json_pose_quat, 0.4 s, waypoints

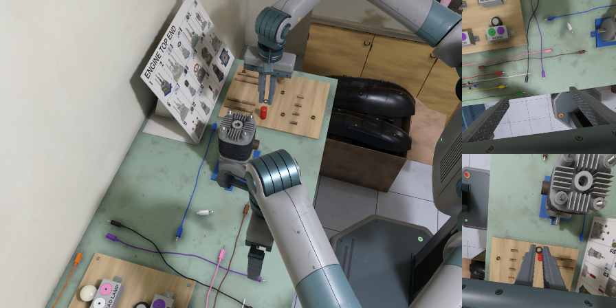R 609 -106 1002, -1 0 -100, 100 1 -1, 14. L 505 375 1101, 0 0 -100, 1 -100 0, 128. Base. Camera 466 737 1924, 16 -55 -82, -96 -29 0
{"right": {"position": [0.609, -0.106, 1.002], "rotation": [0.002, -0.705, -0.709, 0.003], "gripper": 0.014}, "left": {"position": [0.505, 0.375, 1.101], "rotation": [0.000, 1.000, 0.003, 0.001], "gripper": 0.128}, "base": [0.000, 0.000, 0.000]}

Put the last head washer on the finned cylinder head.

{"right": {"position": [0.672, -0.024, 1.060], "rotation": [0.001, -0.705, -0.709, 0.001], "gripper": 0.012}, "left": {"position": [0.505, 0.376, 1.100]}}
